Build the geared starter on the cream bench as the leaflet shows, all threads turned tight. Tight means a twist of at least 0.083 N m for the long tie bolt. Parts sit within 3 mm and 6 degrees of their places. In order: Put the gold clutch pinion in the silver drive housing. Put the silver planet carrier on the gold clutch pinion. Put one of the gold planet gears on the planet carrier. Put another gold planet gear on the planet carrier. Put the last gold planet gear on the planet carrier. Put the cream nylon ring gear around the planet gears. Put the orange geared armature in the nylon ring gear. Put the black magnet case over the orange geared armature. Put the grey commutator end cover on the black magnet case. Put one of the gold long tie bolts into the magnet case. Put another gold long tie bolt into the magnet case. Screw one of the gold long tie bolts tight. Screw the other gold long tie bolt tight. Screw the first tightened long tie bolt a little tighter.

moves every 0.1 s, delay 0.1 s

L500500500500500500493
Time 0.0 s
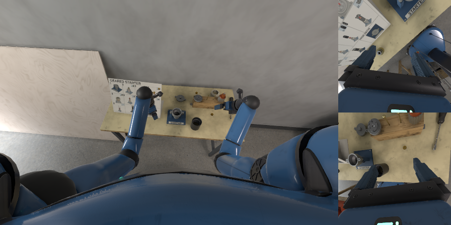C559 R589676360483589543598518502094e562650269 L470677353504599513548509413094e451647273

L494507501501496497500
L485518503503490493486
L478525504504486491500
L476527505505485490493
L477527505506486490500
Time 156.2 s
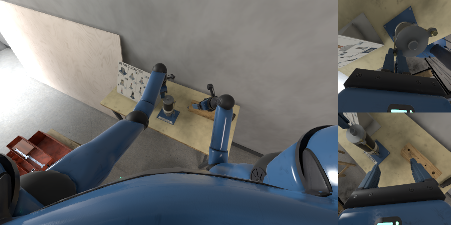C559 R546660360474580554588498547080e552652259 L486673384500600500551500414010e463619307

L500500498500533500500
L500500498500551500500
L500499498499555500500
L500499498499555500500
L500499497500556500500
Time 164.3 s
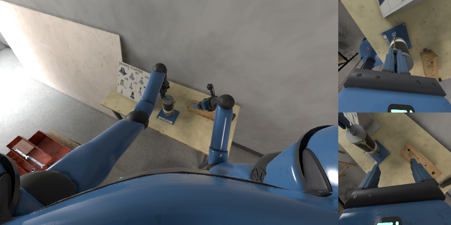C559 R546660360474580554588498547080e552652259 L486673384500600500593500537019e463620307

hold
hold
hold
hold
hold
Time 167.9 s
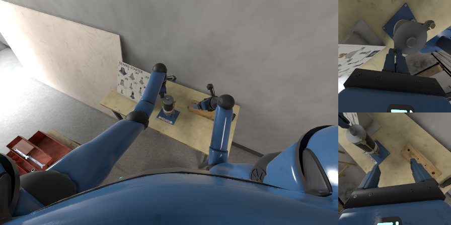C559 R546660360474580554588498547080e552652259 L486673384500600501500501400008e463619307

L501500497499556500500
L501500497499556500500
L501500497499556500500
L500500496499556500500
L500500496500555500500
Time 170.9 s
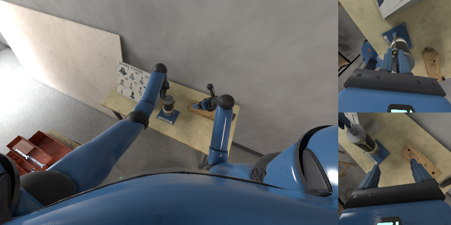C559 R546660360474580554588498547080e552652259 L486673384500600500577500564016e463619307

L500500499500446500500
L500499499500446500500
L500499500500446500500
L500499500500446500500
L500500500500445500500
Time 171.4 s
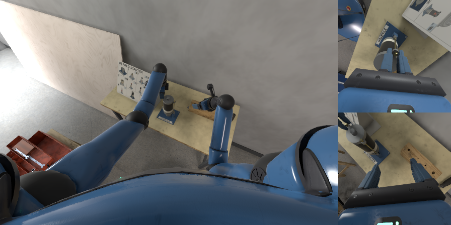C559 R546660360474580554588498547080e552652259 L486673384500600500484500599016e463620307

L500500500500445500500
L500500500500446500500
L500499499500446500500
L500499499500446499500
L500500500500446499500
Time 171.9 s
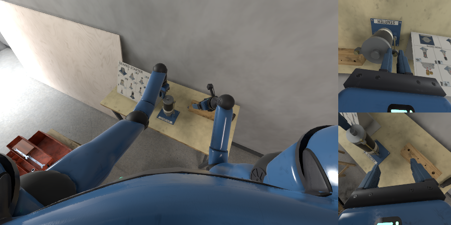C559 R546660360474580554588498547080e552652259 L486673384500600500407500535016e463620307

L499500500500445500500
L500500500500445500500
L500500500500446500500
L500500499500446500500
L500499499500446500500
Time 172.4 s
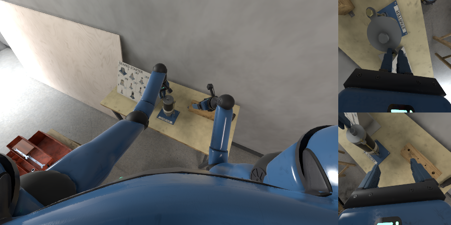C559 R546660360474580554588498547080e552652259 L486674384500600500430500429016e463620307

L500499500500446500500
L500499500500446499500
L500500500500446499500
L500500500500445500483
L500500500500445500500
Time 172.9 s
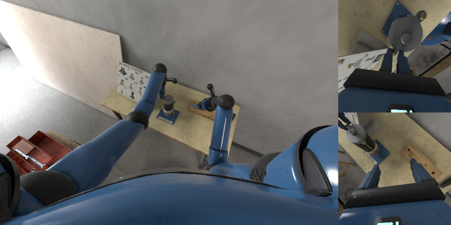C559 R546660360474580554588498547080e552652259 L486673384500600500527500404016e463619307

L500500499500453500500
L500500499500492500500
L501500498500534500500
L501500498500552500500
L501500498499555500500
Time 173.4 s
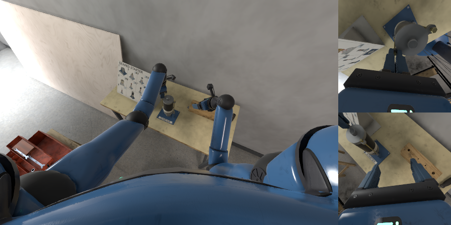C559 R546660360474580554588498547080e552652259 L486673384500600501510501400008e463620307

L501500498499555500500
L501500497500555500500
L501500497500556500500
L501500497499556500500
L501499496499555500500
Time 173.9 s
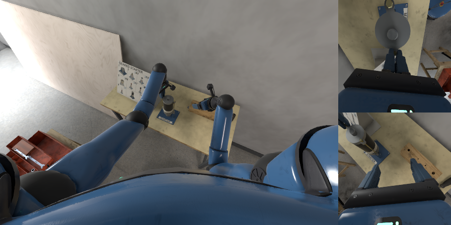C559 R546660360474580554588498547080e552652259 L486673385500600501419501442008e463619307

L500499496499555500500
L500499496499555501500
L500499496500556501500
L500499496500556500500
L499499496499555500500
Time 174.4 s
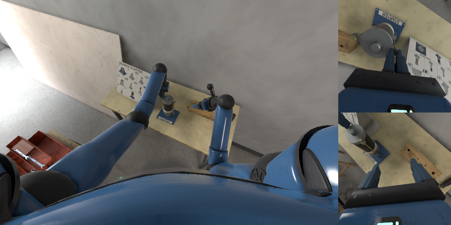C559 R546660360474580554588498547080e552652259 L486673384501600501409500541008e463620307

L499499496499555501500
L499499496499555501500
L499499496499555501500
L498499497499555501500
L498499497500556501500
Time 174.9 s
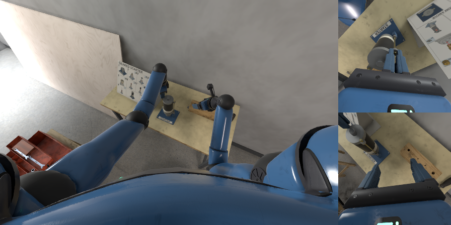C559 R546660360474580554588498547080e552652259 L486674384500600500500500600008e463619307

L498499497500556500500
L498499497500555500500
L498499498500555501510
L498499498500555501508
L498499498500551500500
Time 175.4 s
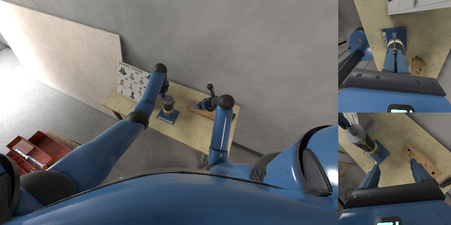C559 R546660360474580554588498547080e552652259 L486674384500600500581499559008e463620307

L499499498500532500500
L499499499500511500500
hold
hold
hold
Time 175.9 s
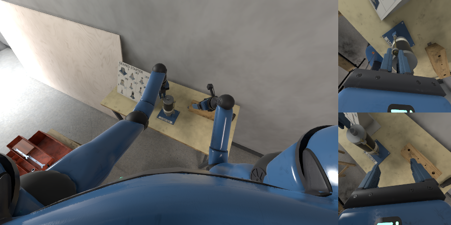C559 R546660360474580554588498547080e552652259 L486673384501600500594499534016e463620307

hold
hold
hold
L500500500500477500500
L500500500500454500500
L500499500500447500500
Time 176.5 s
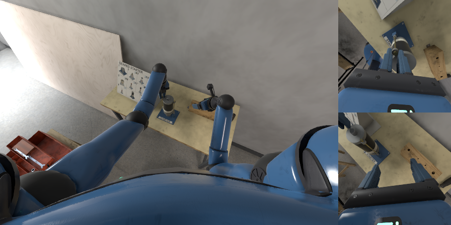C559 R546660360474580554588498547080e552652259 L486674384501600500583499556016e463620307

L500499500500446500500
L500500500499446500500
L500500499499446500500
L500499500500445500500
L500500500500445500500
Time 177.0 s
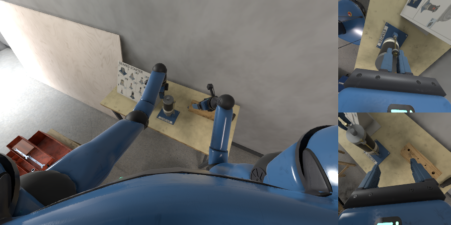C559 R546660360474580554588498547080e552652259 L486673384500600500494500600016e463619307

L500500499500446500500
L500500499500446500500
L500500500500446500500
L500499500500446500500
L500499500500446500500
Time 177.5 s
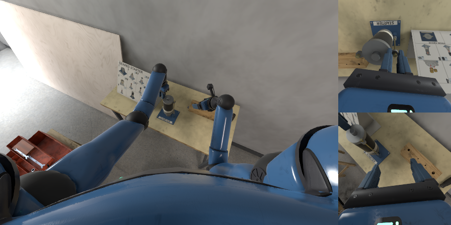C559 R546660360474580554588498547080e552652259 L486674384500600500411500545016e463620307

L500500500499445500500
L500500500500446500500
L500499500500446500500
L500500499500446500500
L500500500500446500500
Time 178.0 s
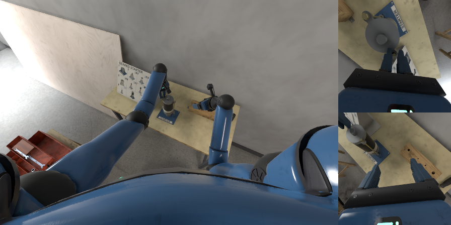C559 R546660360474580554588498547080e552652259 L486673384500600500422500437016e463619308

L500500500500445500500
L500499500500445500500
L500499499500446500500
L500499500500446500483
L500500500500446500500
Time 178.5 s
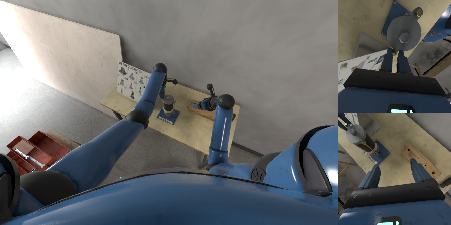C559 R546660360474580554588498547080e552652259 L486673384500600500506500400016e463619308

L500500500501453500500
L500500499501492500500
L500500498499534500500
L500500498499552500500
L501500498500555500500
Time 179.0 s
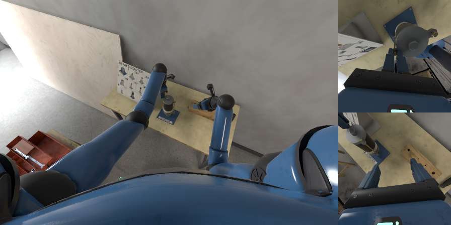C559 R546660360474580554588498547080e552652259 L486673384500600500510500400010e463619307

L501500498500555500500
L501500497500555500500
L500500497500555500500
L500499497499555500500
L500499497499555500500
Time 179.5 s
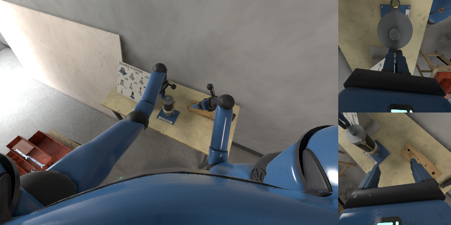C559 R546660360474580554588498547080e552652259 L486673384500600501425501433010e463619307

L500499496500555500500
L500499496500556500500
L500499496499556501500
L500499496499555501500
L499499496499555501500
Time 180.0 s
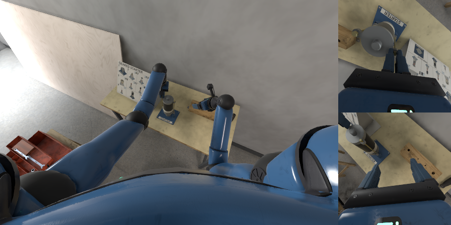C559 R546660360474580554588498547080e552652259 L486673384501600501405500532010e463619307

L499499496499555501500
L499499496500555501500
L499499497500555500500
L499499497499555500500
L498499497500555501500
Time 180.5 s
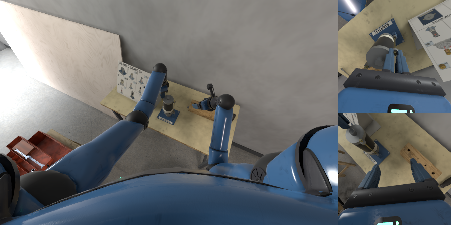C559 R546660360474580554588498547080e552652259 L486674384501600501480500598010e463619307

L498499497500555501500
L498499497500555501500
L498499498500555501510
L498499498500555501507
L499499498500551500500
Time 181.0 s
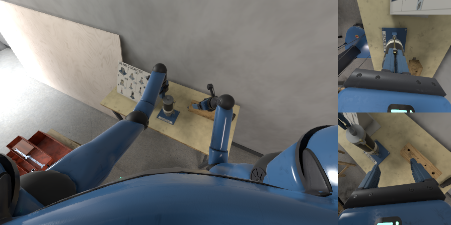C559 R546660360474580554588498547080e552652259 L486674384500600501575499567010e463620307

L499499499499532500500
hold
hold
hold
L501500500501500500500
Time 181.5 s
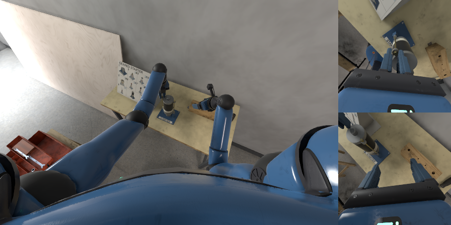C559 R546660360474580554588498547080e552652259 L486673384500600499594500533017e463619308

hold
L500499499500500500500
hold
hold
L500493500500504500503
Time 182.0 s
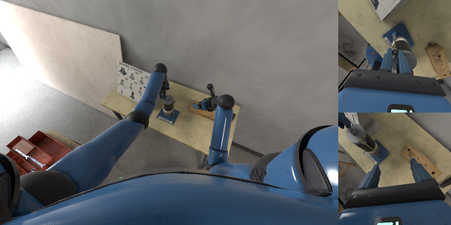C559 R546660360474580554588498547080e552652259 L486673384500600500594500533017e463619308

L500487500500509500505
L500484500500511500500
L503485498500510500500
L520491489
L539497480
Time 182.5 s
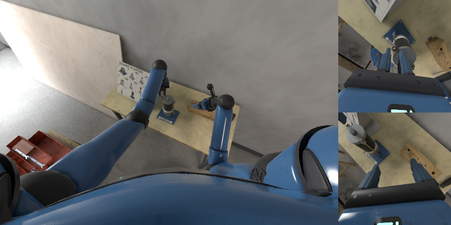C559 R546660360474580554588498547080e552652259 L488667383500600500598500519022e465620307

L548500477
L546501478
L528506487
L509512496
L499516500
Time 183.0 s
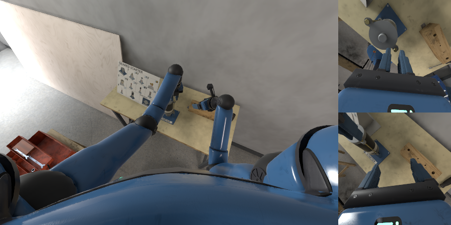C559 R546660360474580554588498547080e552652259 L507668374500600500598500518022e472621302

L498515500500501500500
L499509500
L500502500500500500500
hold
hold
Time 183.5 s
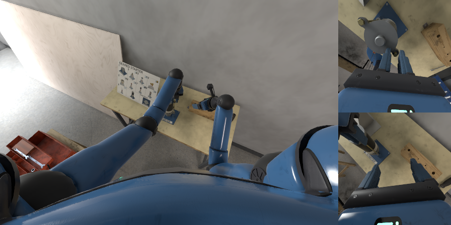C559 R546660360474580554588498547080e552652259 L508674374500600500598500518022e473622302

L500500499
hold
L499500500500487500495
L500500500500465500500
L500499500500451500500
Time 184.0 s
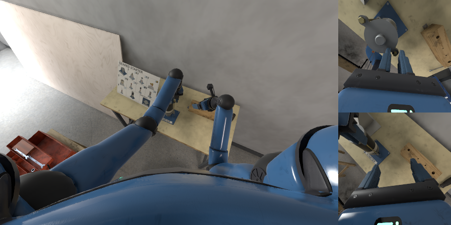C559 R546660360474580554588498547080e552652259 L508674374500600500591500542021e473622302

L500499500500447500500
L500500500500446500500
L500500500500446500500
L500499500500445500500
L500499500500445500500
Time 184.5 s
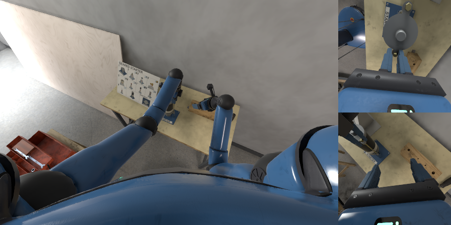C559 R546660360474580554588498547080e552652259 L507674374500600500510500600017e473622302

L500500499500446500500
L500500499500446500500
L500500500500446500500
L500500500500446500500
L500500500500446500500
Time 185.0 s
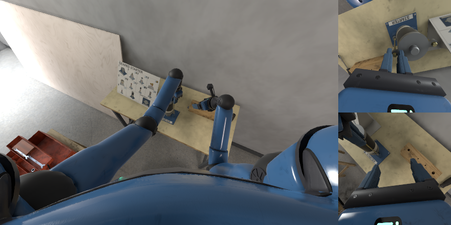C559 R546660360474580554588498547080e552652259 L507674374500600500426500567017e473622302

L500499500500445500500
L500499500500445500500
L500500499500446500500
L500500499500446500500
L500500500500446500500
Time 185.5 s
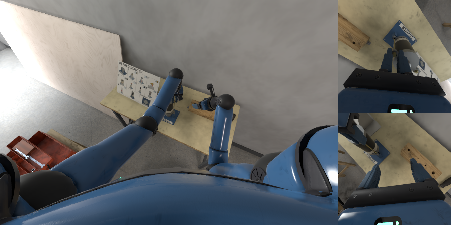C559 R546660360474580554588498547080e552652259 L507674374500600500405500469017e473622302

L500499500500446500500
L500499500500446500500
L500500500500445500500
L500500500500446500500
L500500499501446500483
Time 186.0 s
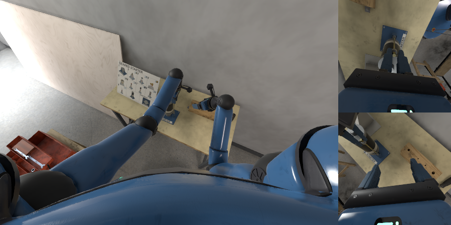C559 R546660360474580554588498547080e552652259 L508674374500600500480500402017e473621302

L499500499501445500500
L500500500500471500500
L500499500500515500500
L500499500500544500500
L500500499500553500500
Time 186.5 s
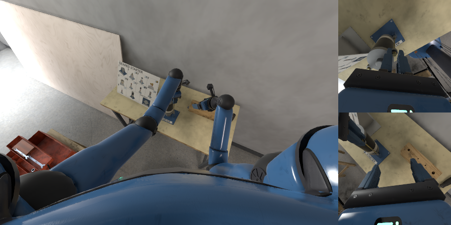C559 R546660360474580554588498547080e552652259 L507673374500600501514501401009e473622302

L500500498500555500500
L500500498499555500500
L500500498499555501500
L500500498500554500500
L500500498500554500500
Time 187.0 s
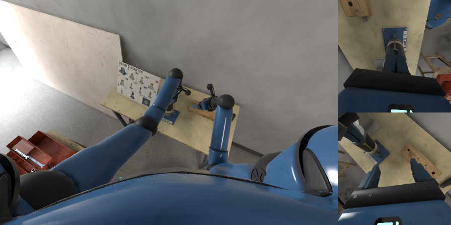C559 R546660360474580554588498547080e552652259 L507674374500600500421500438008e473622301

L500500498499554500500
L500500498499555500500
L500500498500555500500
L499500497500554501500
L499500497500554501500
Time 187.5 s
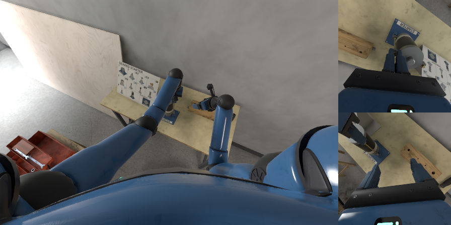C559 R546660360474580554588498547080e552652259 L508674374500600500407500537008e473622301

L499500498499554500500
L499500498499554500500
L499500498500554501500
L499500498500555501500
L499499498500555500500
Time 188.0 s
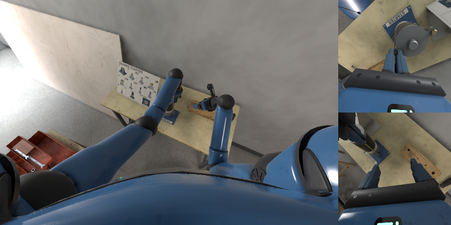C559 R546660360474580554588498547080e552652259 L508674374500600500496500600008e473621302

L499499498500554500500
L499499498500554501500
L499499499500554501500
L499499499500554500510
L499499499500555500508
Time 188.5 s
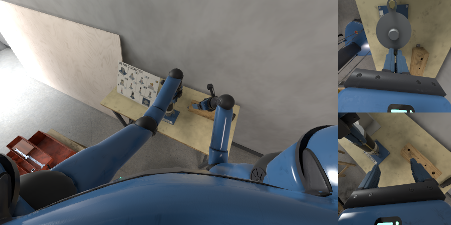C559 R546660360474580554588498547080e552652259 L508674374500600500578500562008e473622302

L499499499500542501500
L499499499500519500500
L500499499500505500500
L500500500
L500500500
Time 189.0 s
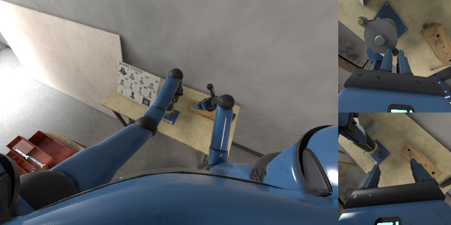C559 R546660360474580554588498547080e552652259 L508673374500600500598500517016e473622302

hold
hold
L500500500500476500500
L500500500500453500500
L500499500500446500500
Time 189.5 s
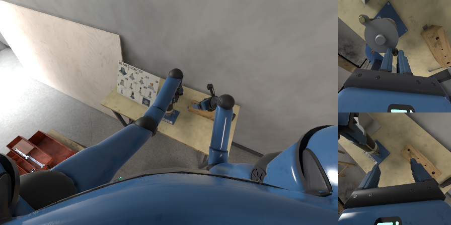C559 R546660360474580554588498547080e552652259 L507674374500600500591500542016e473622302

L500499500500446500500
L500500500500446500500
L500500500500446500500
L500499499500446500500
L500499499500446500500
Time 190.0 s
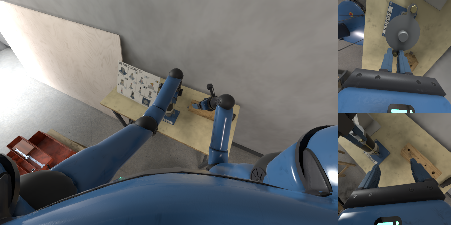C559 R546660360474580554588498547080e552652259 L507673374500600500500500600016e473621302

L500500500500446500500
L500500500500446500500
L500500500500446500500
L500500500500445500500
L500500500500445500500
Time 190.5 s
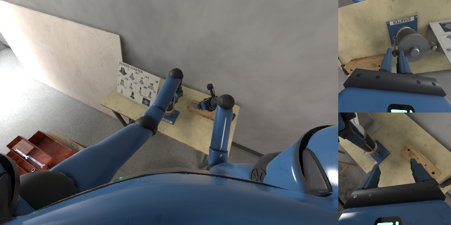C559 R546660360474580554588498547080e552652259 L508674374500600500413500550016e473621302

L500499499500446500500
L500499499500446500500
L500500500500446500500
L499500500500446500500
L499499500500446500500
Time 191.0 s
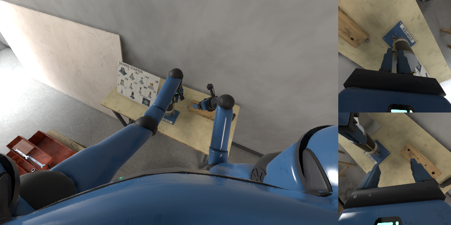C559 R546660360474580554588498547080e552652259 L508674374500600500409500459016e473621302

L500500500500445500500
L500500500500445500500
L500500499500446500500
L500499499500446500483
L500499500500446500500
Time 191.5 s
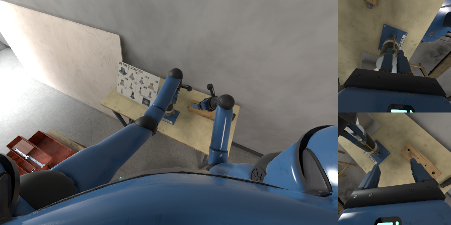C559 R546660360474580554588498547080e552652259 L507674374500600500490500401016e473622302

L500500500500453500500
L500500499500492500500
L500500499500534500500
L500500499500551500500
L500500499500554500500
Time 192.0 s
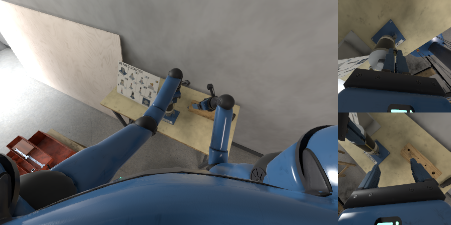C559 R546660360474580554588498547080e552652259 L507673374500600500504500400010e473621302

L500500498500555500500
L500500498500555500500
L500500498500554500500
L500500498500554500500
L500500498500554500500
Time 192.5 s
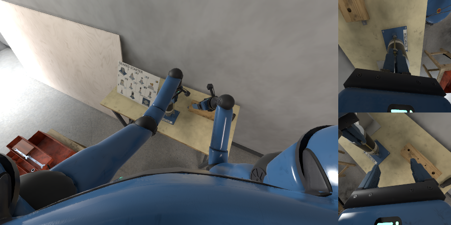C559 R546660360474580554588498547080e552652259 L507673374500600500415500447010e473622302

L500500498500554500500
L500500498500555501500
L499500498500555501500
L499500498499554500500
L499500498499554500500
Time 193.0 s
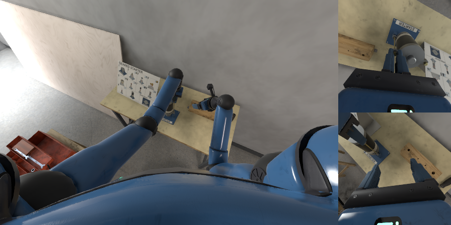C559 R546660360474580554588498547080e552652259 L508673374500600500412500547010e473621302

L499500498500554500500
L499500498500554501500
L499500498500554501500
L499500498500554500500
L499500498500555500500
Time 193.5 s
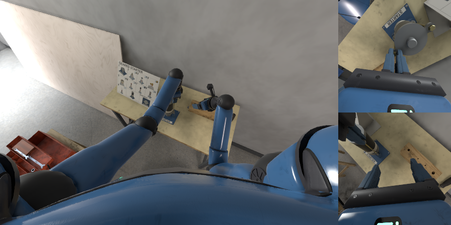C559 R546660360474580554588498547080e552652259 L508674374500600500496500600010e473622301

L499500498500554501500
L499500499500554501500
L499500499500555500510
L499500499500554500507
L499500499500550501500
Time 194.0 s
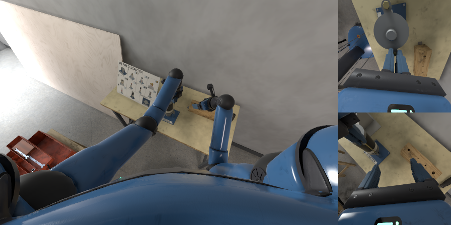C559 R546660360474580554588498547080e552652259 L508674374500600500590499545010e473622302

L499500499500532501500
hold
hold
hold
L500499500
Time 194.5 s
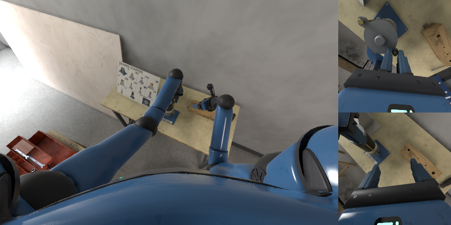C559 R546660360474580554588498547080e552652259 L507674374500600500598500518017e473622302

hold
hold
L500499500500477500500
L500499500500454500500
L500500500500447500500
L500500500500446500500
